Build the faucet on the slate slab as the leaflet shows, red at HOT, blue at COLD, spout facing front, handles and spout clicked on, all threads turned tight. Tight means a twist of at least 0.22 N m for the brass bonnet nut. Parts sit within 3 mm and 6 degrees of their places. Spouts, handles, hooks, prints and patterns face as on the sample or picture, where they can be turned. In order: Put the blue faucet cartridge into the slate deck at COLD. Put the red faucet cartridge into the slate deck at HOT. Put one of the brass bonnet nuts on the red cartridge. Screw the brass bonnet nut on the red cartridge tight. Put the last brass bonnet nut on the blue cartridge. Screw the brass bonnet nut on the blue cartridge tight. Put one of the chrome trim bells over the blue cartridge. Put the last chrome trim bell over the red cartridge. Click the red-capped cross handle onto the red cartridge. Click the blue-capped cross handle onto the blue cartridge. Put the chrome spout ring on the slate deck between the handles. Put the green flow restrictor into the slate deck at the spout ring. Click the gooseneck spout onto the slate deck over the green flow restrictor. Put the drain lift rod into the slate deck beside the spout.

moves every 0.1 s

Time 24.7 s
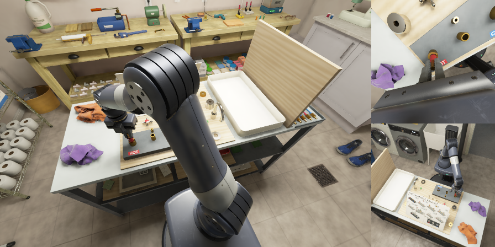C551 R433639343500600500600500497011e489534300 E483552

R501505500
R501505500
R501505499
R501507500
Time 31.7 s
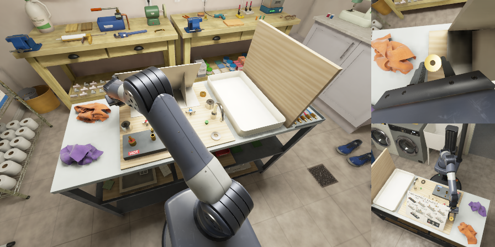C551 R406643402470581549585500553041e475557322 E483552

R522464461499505499500
R523472455499508499500
R524482450499511499500
R525490448499513500500
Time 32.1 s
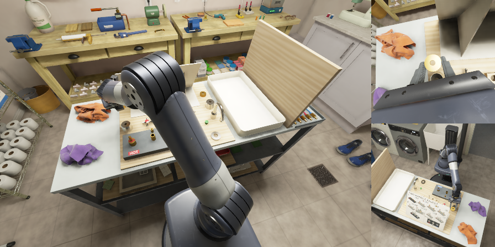C551 R416633383477582552591500541041e483541308 E483552

R525496446499514500500
R525499446499515499500
R524500447500516499500
R524501447501515500500
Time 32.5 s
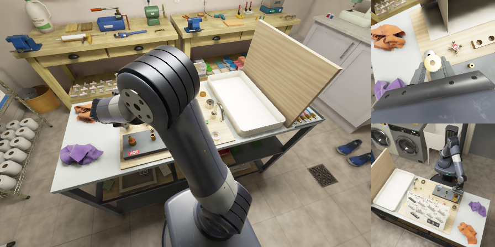C551 R426632360488582555598500520041e489532295 E483552

R523502451501514500500
R520504458501512500500
R514507470501509500500
R509508482500506500500
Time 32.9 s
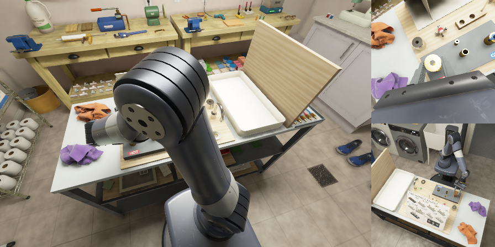C551 R433634345496581558600500506041e491529286 E483552

R505505492
hold
R501500500
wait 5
R501500500
hold
hold
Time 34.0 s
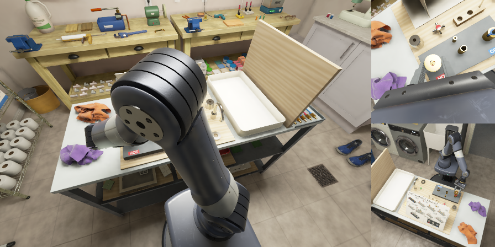C551 R433636343498582557600500504041e491529286 E483552

hold
R501503501
R500508501
R500511501
R501513500
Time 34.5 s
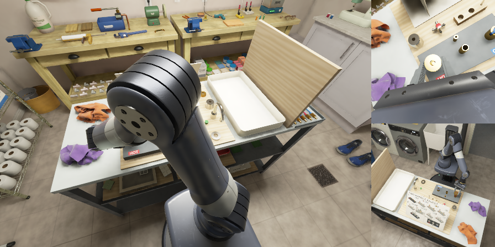C551 R433639344498582557600500504041e489530287 E483552

R501515500
R501516500
R501513500
R501509500
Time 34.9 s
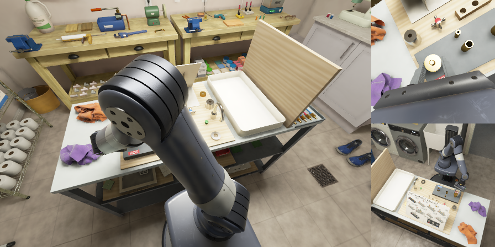C551 R433646344498582557600500504041e484533289 E483552

R501506500
R502506499
R502506499
R501501500
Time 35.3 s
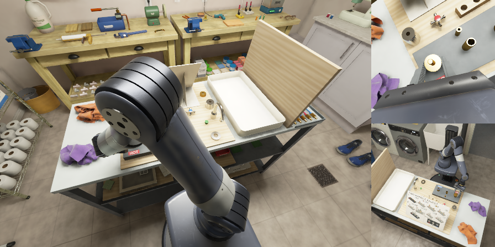C551 R433648344498582558600500504041e483534289 E483552

hold
hold
R501499500
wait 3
R501499500500500500512
hold
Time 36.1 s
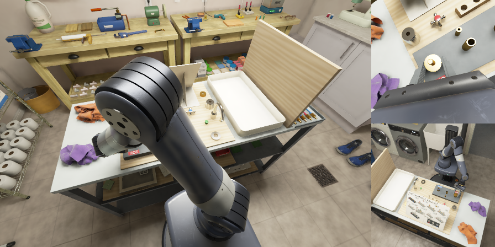C551 R433648344498582558600500504042e483533289 E483552

hold
R501500500
R501500500499498499500
R501500500498493496500
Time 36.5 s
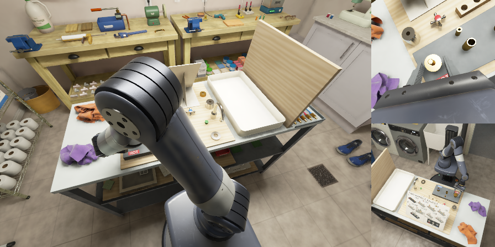C551 R433648344498582557600499505053e483534289 E483552

R501500500496486491500
R501500500495477485500
R501500500493470481500
R501500500492465480500
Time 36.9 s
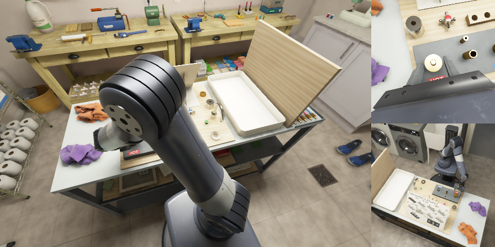C551 R433648344498586550591481536053e484533291 E483552

R501500500491461480500
R501500500491459480500
R501500500491458481500
R502500500491458483500
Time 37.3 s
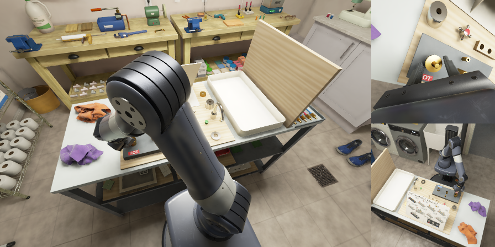C551 R433649344498593538547468582053e485533293 E483552

R501500500490457485500
R501500499490456486500
R501500499491456488500
R501500500491456490500
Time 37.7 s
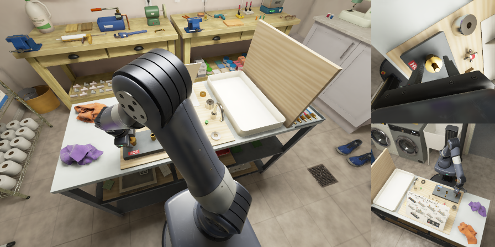C551 R433649343499597525490475596053e486534296 E483552

R501500500491455491500
R501500500491455493500
R501500499491456495500
R501500499491460497500
